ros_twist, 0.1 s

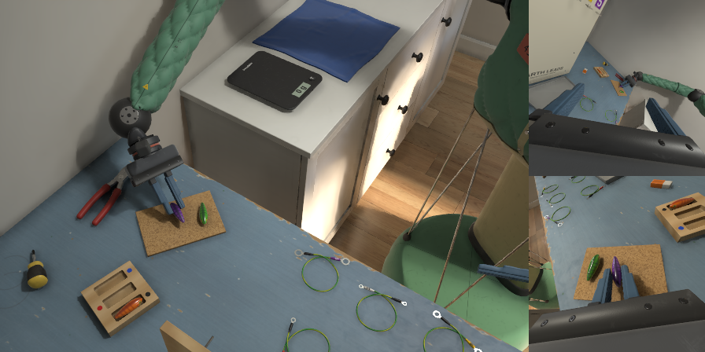R 888 -138 36, -17 76 -63, 98 21 0, 17. L 587 379 296, 73 -66 -19, -53 -72 44, 110. Camera 950 540 910, -24 -60 -76, -93 37 0

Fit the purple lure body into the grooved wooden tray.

right_twist: {linear: {x: 0.034, y: 0.026, z: 0.079}, angular: {x: 0.00, y: 0.00, z: -0.31}}
right_gripper: {position: 0.015}
left_twist: {linear: {x: 0.000, y: 0.000, z: 0.000}, angular: {x: 0.00, y: 0.00, z: 0.00}}
left_gripper: {position: 0.110}
